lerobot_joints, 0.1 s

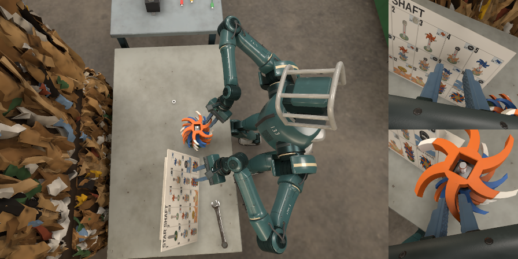R joints 117 37 -95 129 -95 64 58, 388 -21 225, 43 37 -82, 65 -76 0, 17. L joints 122 56 -90 125 -104 92 77, 462 225 317, 70 13 -71, 18 -98 0, 31. Torso joints 282. Base. Camera 488 301 1332, -2 -26 -97, -100 6 1
{"right_j1.pos": 116.8, "right_j2.pos": 36.7, "right_j3.pos": -95.1, "right_j4.pos": 129.3, "right_j5.pos": -95.2, "right_j6.pos": 64.2, "right_j7.pos": 57.9, "right_grip.pos": 16, "left_j1.pos": 122.2, "left_j2.pos": 55.5, "left_j3.pos": -90.2, "left_j4.pos": 125.1, "left_j5.pos": -104.2, "left_j6.pos": 92.4, "left_j7.pos": 77.3, "left_grip.pos": 28, "t1.pos": 282.0, "forward.pos": 0.0, "left.pos": 0.0, "turn_left.pos": 0.0}

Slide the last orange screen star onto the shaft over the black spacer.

{"right_j1.pos": 115.5, "right_j2.pos": 36.8, "right_j3.pos": -95.9, "right_j4.pos": 130.0, "right_j5.pos": -97.2, "right_j6.pos": 63.4, "right_j7.pos": 58.2, "right_grip.pos": 0, "left_j1.pos": 122.2, "left_j2.pos": 55.6, "left_j3.pos": -90.2, "left_j4.pos": 125.1, "left_j5.pos": -104.2, "left_j6.pos": 92.3, "left_j7.pos": 77.3, "left_grip.pos": 28, "t1.pos": 282.1, "forward.pos": -0.1, "left.pos": 0.0, "turn_left.pos": 0.0}
